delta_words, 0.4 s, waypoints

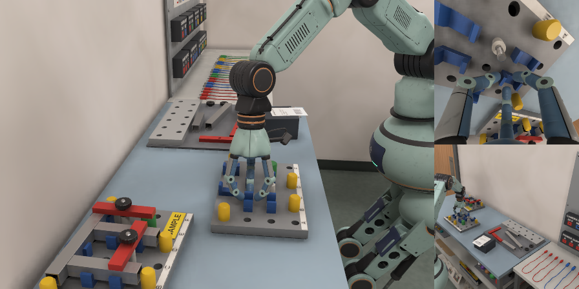R 71 466 776, 0 99 -17, -12 -17 -98, 26, tips 0 -21 147, 18 10 146, -18 10 147. Base. Camera 1370, 0 41 91, 100 0 0

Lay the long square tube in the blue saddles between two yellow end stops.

R up 40 away 20 open 1t500501500i501501500m500500500 B500500500
